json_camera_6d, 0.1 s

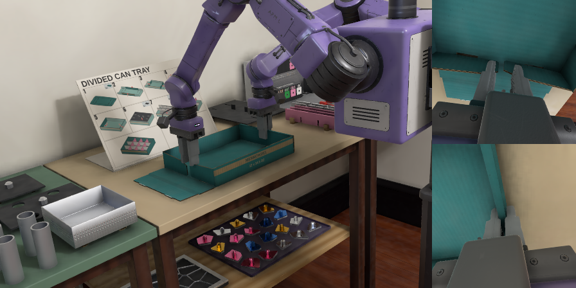R 156 -32 1585, 9 94 33, 75 -28 60, 10. L -72 42 1395, 8 94 32, 66 19 -73, 26. Base. Camera 1335, -9 -94 -32
{"right": {"position": [0.156, -0.032, 1.585], "rotation": [-0.661, -0.192, 0.726, 0.745, -0.281, 0.605], "gripper": 0.010}, "left": {"position": [-0.072, 0.042, 1.395], "rotation": [0.746, -0.271, 0.609, 0.661, 0.187, -0.726], "gripper": 0.026}, "base": [0.000, 0.000, 0.000]}

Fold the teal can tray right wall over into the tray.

{"right": {"position": [0.154, -0.031, 1.588], "rotation": [-0.661, -0.182, 0.728, 0.744, -0.286, 0.604], "gripper": 0.007}, "left": {"position": [-0.073, 0.056, 1.400], "rotation": [0.744, -0.279, 0.607, 0.662, 0.186, -0.726], "gripper": 0.027}, "base": [0.000, 0.000, 0.000]}
